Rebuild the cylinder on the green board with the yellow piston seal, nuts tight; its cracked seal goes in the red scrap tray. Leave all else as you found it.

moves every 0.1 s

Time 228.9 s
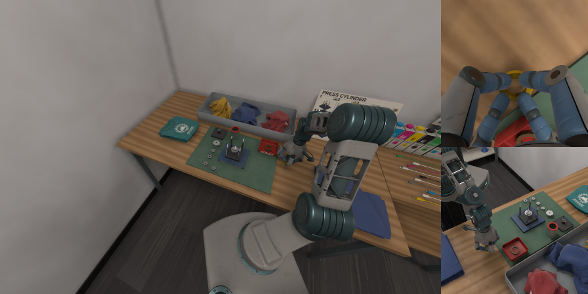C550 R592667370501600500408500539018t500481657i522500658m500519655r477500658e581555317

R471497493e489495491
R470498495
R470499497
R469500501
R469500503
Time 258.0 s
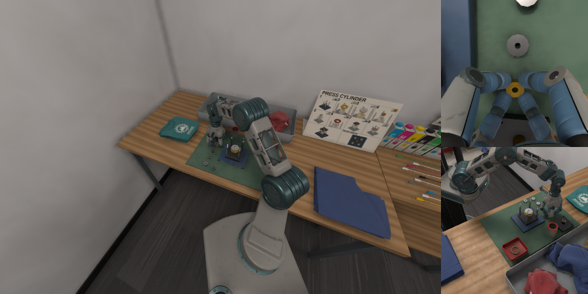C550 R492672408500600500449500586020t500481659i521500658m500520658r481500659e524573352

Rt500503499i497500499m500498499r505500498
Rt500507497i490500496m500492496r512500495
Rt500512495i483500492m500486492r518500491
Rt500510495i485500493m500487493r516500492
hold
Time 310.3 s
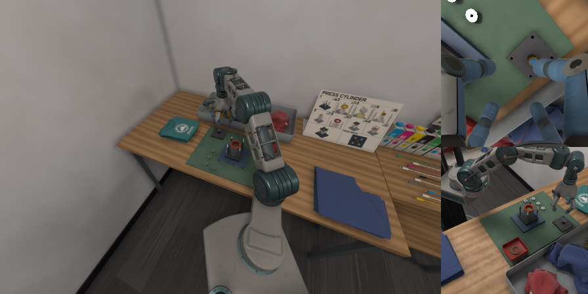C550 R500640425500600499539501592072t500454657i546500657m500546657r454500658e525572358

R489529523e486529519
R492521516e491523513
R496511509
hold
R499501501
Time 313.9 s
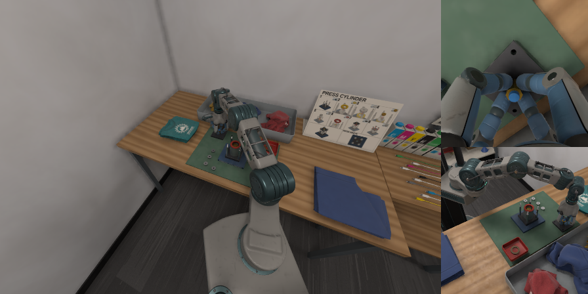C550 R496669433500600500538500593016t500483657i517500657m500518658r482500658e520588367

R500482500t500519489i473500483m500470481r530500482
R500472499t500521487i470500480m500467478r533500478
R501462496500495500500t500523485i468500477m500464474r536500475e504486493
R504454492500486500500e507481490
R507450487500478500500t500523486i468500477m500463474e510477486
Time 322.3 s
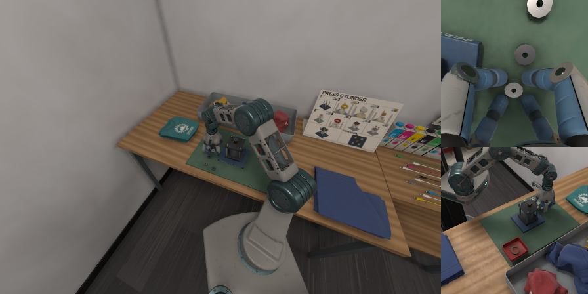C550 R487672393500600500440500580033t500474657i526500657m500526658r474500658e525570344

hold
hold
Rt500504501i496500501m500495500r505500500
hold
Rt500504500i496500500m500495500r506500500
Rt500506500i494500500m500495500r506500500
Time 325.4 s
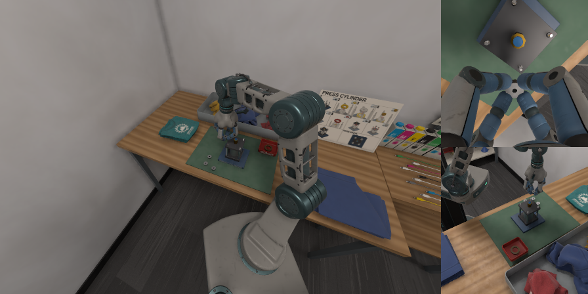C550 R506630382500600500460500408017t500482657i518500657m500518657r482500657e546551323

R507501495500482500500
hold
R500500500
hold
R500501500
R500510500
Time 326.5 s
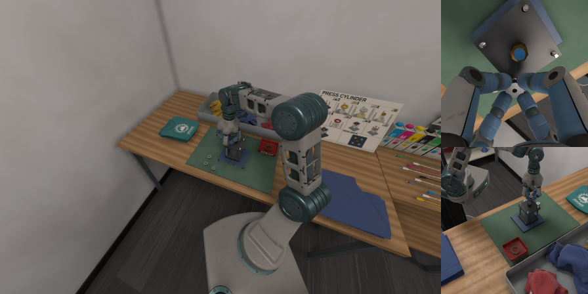C550 R508638380500600500475500403017t500482657i518500657m500518657r482500657e546553323

R500505500
R500505500
R500504500
R500504500
R500503500
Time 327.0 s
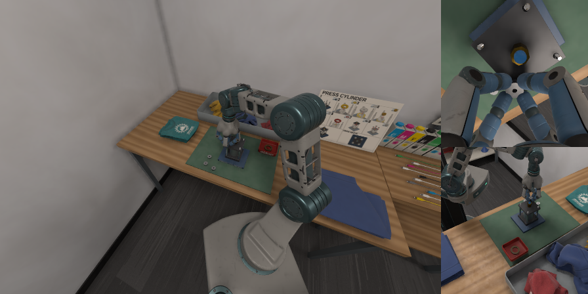C550 R508641380500600500475500403017t500482657i519500657m500518657r482500657e546553323

hold
hold
R500500501500521500500
R500500501500543500500
R500500501500552500500
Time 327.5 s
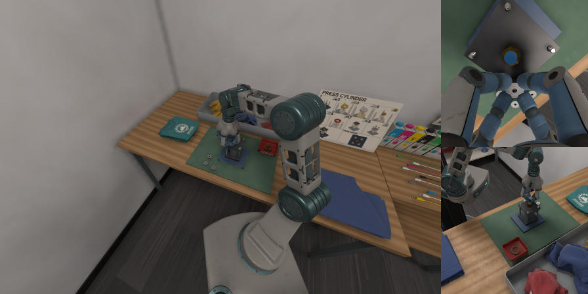C550 R508641381500600500447500415017t500482657i519500657m500518657r482500657e546553324

R500500500500552500500
R500500500500552500500t500510495m500481489
R501500500500552500500
R501500500500552500500e501502500
R501500500500553500500
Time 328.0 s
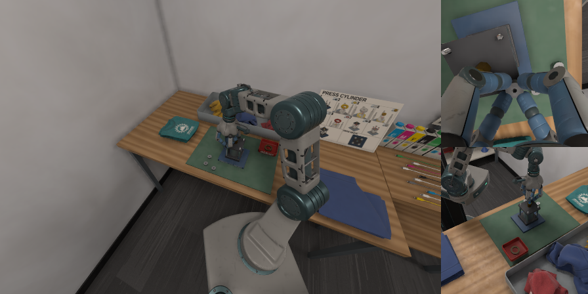C550 R508641380500600500400500494017t500481657i519500657m500518657r482500657e546552323

R501500500500553500500
R501500500500552500500
R501500500500552500500
R501500500500552500500
R501500500500552500500
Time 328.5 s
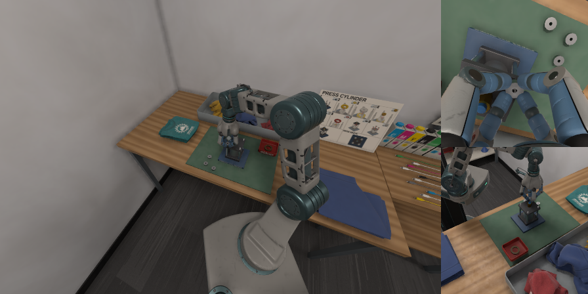C550 R508641381500600500439500579017t500482657i519500657m500518657r482500657e546552323

R501500499500553500500e501501499
R501500499500553501500
R501500499500552501500
R500500499499552500500
R500500499499552500500
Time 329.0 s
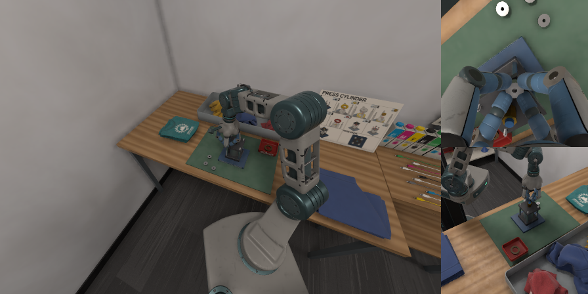C550 R508641380500600500531500595017t500482657i519500657m500518657r482500657e546552323

R500500499500552500500
R500499499500552500500e501501499
R500499499500552500500
R500500499500552500500
R500500499500552500500
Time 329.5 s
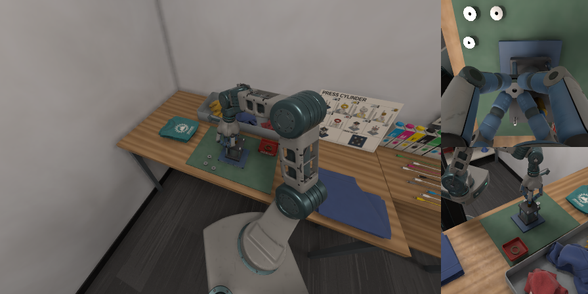C550 R508641380500600500596500529017t500481657i519500657m500518657r482500657e545551323

R500499499500552500500
R499499500500553500500
R499499500500549500500
R499499500501531500500e501502499
hold
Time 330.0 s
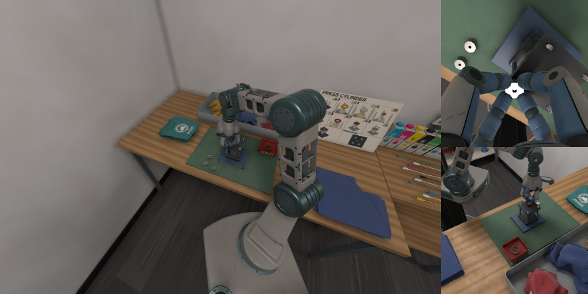C550 R508641380500600500585500448017t500482657i519500657m500518657r482500657e545551323

hold
hold
Rt500505498i491500496m500491496r509500496
Rt500499500i501500500m500499500r499500500
Rt500498500i502500500m500502500r498500500
R500500500t500496500i504500500m500504500r496500500
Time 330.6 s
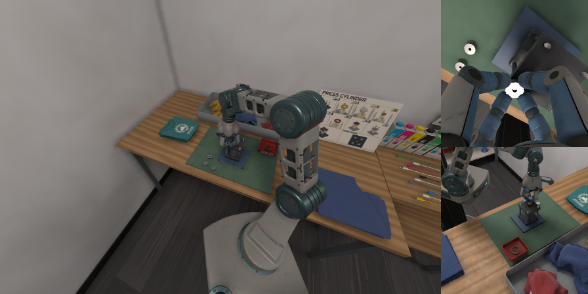C550 R508641380500600500585500447021t500480657i521500658m500520658r480500658e545551323

Rt500495500i505500500m500505500r494500500
Rm500505500
Rm500503500
hold
R500497500
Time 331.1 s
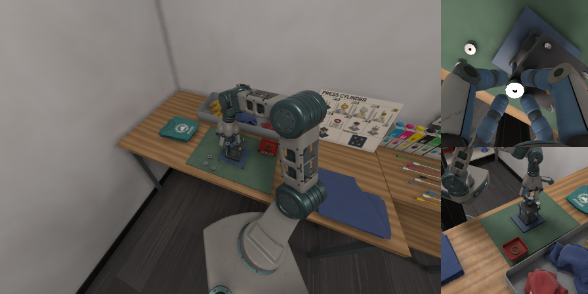C550 R508641380500600501585500447031t500475657i525500658m500525658r475500658e545551323

R500492499
R500488500
R500488500
R500492500
hold
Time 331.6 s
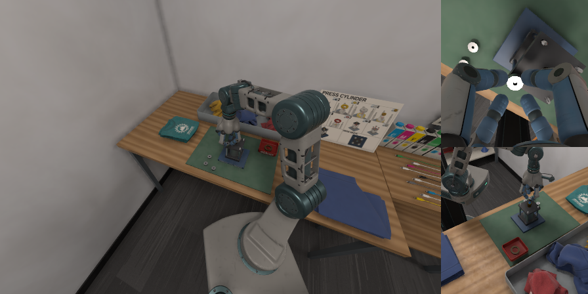C550 R508636380500600501585500447031t500475657i525500658m500525658r474500658e546550322

hold
hold
hold
R500500500499478500500t500506500i494500500m500494500r507500500
R500500500499455500500t500512500i487500500m500488500r513500500
R500500500500445500500m500488500
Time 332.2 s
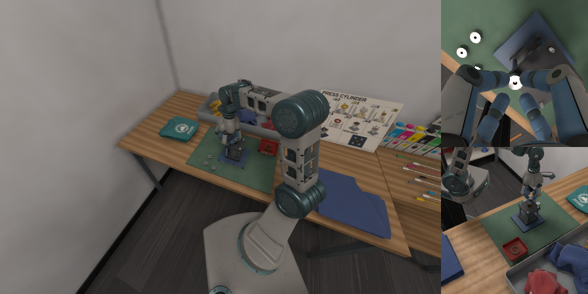C550 R508636380500600500597500476021t500480658i521500658m500521658r480500658e546550322

R500499500500444500500t500503498i494500497m500494497r506500497
R500499500500444500500t500503500i496500500m500496500r503500500
R500500500500445500500t500504498i494500497m500494497r507500497
R500500500500445500500t500509497i488500495m500488495r513500495
R500500500500444500500t500499500i501500500m500501500r499500500
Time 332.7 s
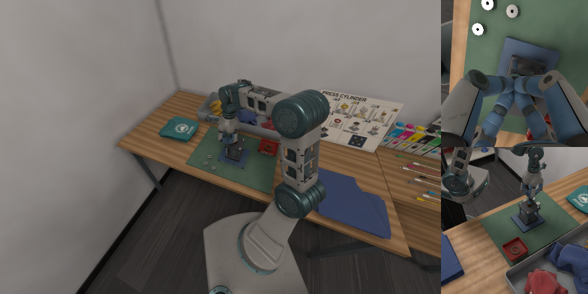C550 R508636380500600500571500571004t500488656i511500656m500511656r489500656e546550322

R500500500500444500500t500501500i498500499m500498499r502500499e502504500
R500500500500445500500t500497501i502500501m500502501r498500501
R501500500500445500500t500502499i495500498m500496498r505500498
R500501500500444500500i497500499m500497499r504500499
R500500500500444500500t500506497i491500495m500491495r510500495
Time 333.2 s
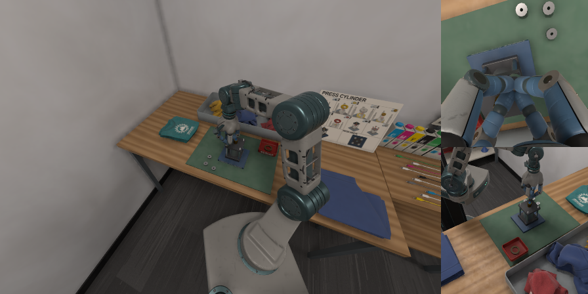C550 R508636380500600500476500597006t500487656i511500656m500512656r489500657e547551322

R500499500500445500500i491500495m500491495
R500500500500445499500t500501500i498500499m500497499r503500499
R499501500500444499500m500498499r502500499
R499500500500444500500
R500499500500445500500i497500499e501504500
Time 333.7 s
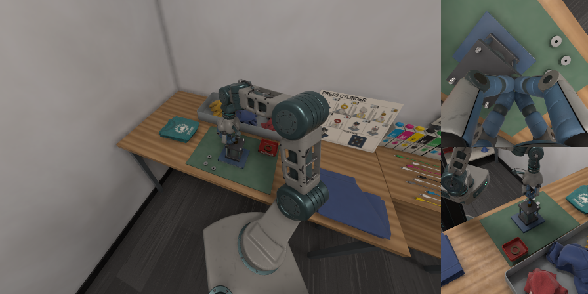C550 R508636380500600500404500529005t500487657i511500656m500512656r489500657e546551322

R500500500500445500500
R501500499500444500500
R500500500500444500500
R500500500500445500500
R500500500500445500500
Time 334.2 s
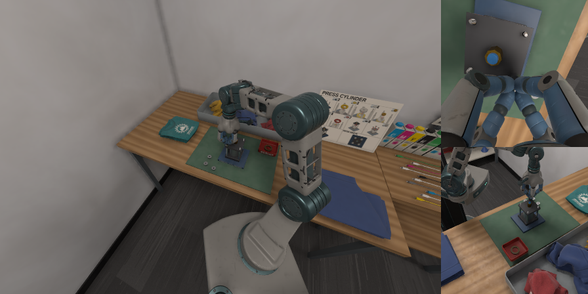C550 R508636380500600500425500433006t500487657i511500657m500512656r489500657e547552322

R500500500501444500500
R500500500501444500500
R500500500500448500500
R500503500500468500500
R500506500500488500500
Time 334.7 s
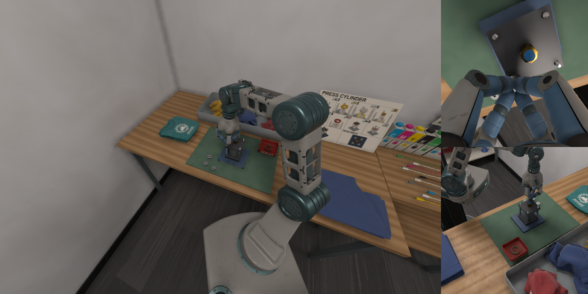C550 R508637380500600500505500400006t500487657i511500657m500512656r489500657e547552322

R500507500e500504501
R500507501500504500500e501505500
R501504500500523500500
R501504500500543500500t500505497i491500495m500491495r509500495
R501504500500553500500t500509495i485500491m500484491r516500491
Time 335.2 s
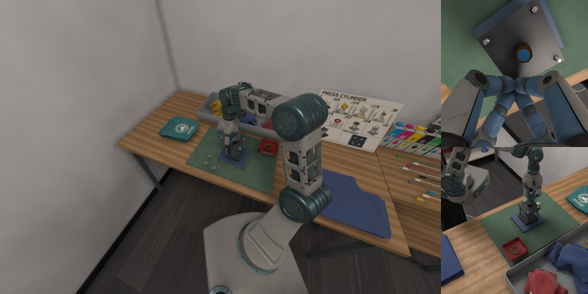C550 R508638381500600500476500403005t500488656i511500656m500512656r489500656e547553323

R500504500500556500500t500510495i484500491m500484491r517500491
R500503500499556500500
R501503500499556500500r515500491
R501503500499556499500e499504502
R501503500499556499500
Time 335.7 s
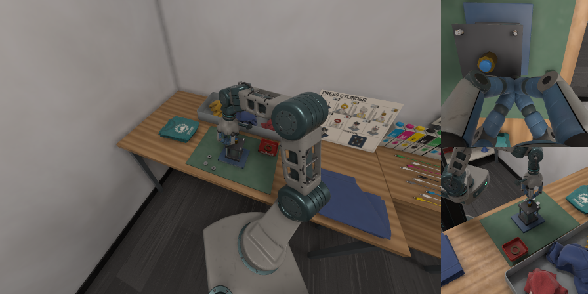C550 R508639381500600500405500469002t500489656i509500656m500511656r491500656e546553323

R501503500500556500500
R501503500500556500500
R501503500499556500500
R501503500499556500500
R500503499500556500500
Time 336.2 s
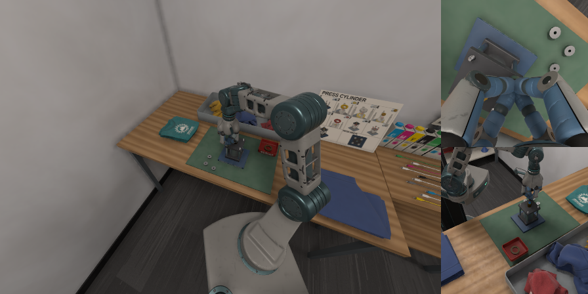C550 R508639381500600500423500564002t500489656i509500656m500511656r491500656e546552323

R500503499500555500500
R500503499500555501500
R500503499500556501500
R500503499499556500500e500502501
R500503500499555500500
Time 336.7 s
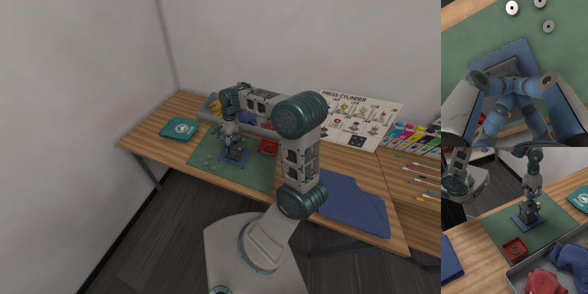C550 R508639381500600500514500599002t500489656i509500656m500511656r491500656e546552323

R500503500500555500500
R500503500500556500500
R500503500500556500500
R500503500500556500500
R500503500500556500500e501502500
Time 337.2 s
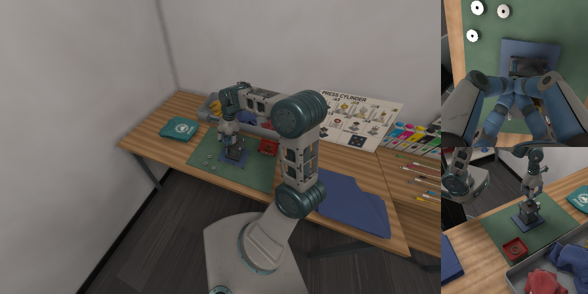C550 R508639381500600500591500541002t500489656i509500656m500511656r491500656e545551323

R500503500500555500500
R500503500500555500500
R499503500500552500500
R499503500500534500500
hold
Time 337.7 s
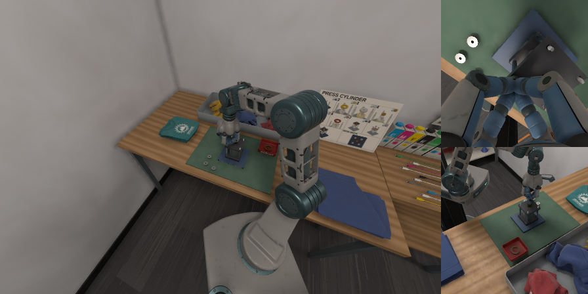C550 R508639381500600500590500456002t500489656i509500656m500511656r491500656e545551323

R500503500500503500500
hold
hold
R500498500
R500494500500496500500
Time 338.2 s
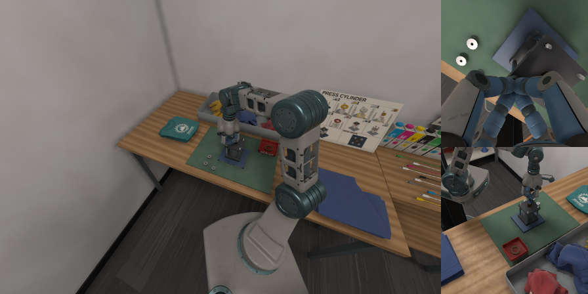C550 R508638380500600500589500455002t500489656i509500656m500511656r491500656e546551323

R500493501500478500500
R500497500500458500500
R500500500500448500500
R500500500500445500500
R500500500500445500500e501505501
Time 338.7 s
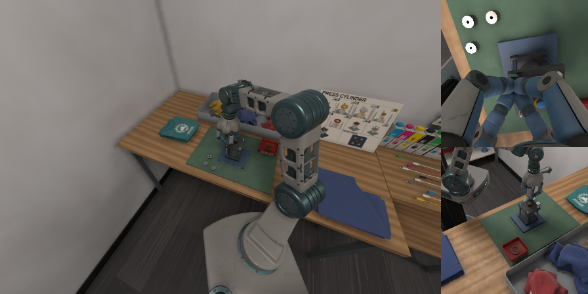C550 R508637380500600500594500534002t500489656i509500656m500511656r491500656e546550323

R500500500500445500500
R501500500500445500500t500503499i494500497m500493497r507500497
R499500500500445500500t500499500i499500499m500499499r501500499
R499500500500446500500i499500499m500499499r501500499
R500500500500446500500t500499501i503500501m500502501r497500501
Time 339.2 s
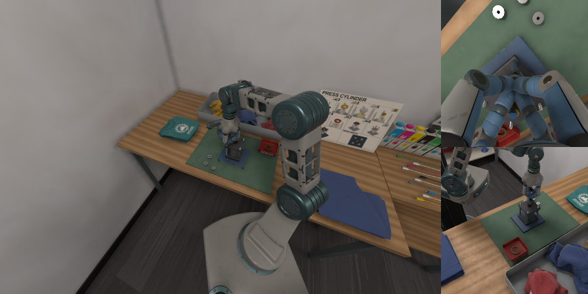C550 R508637380500600500522500598006t500487656i511500656m500512656r489500657e546551322

R500500500500445500500
R500500500500445500500
R500500500500445500500
R500500500500446500500i499500500m500499500
R500500500500446499500
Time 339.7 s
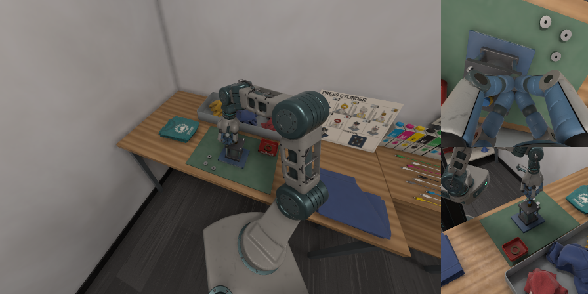C550 R508637380500600500429500570008t500487658i513500657m500513657r487500657e546551322

R500500500500445499500e500504500
R500500500500445500500
R501500500500445500500
R500500500500445500500
R499500500500446500500
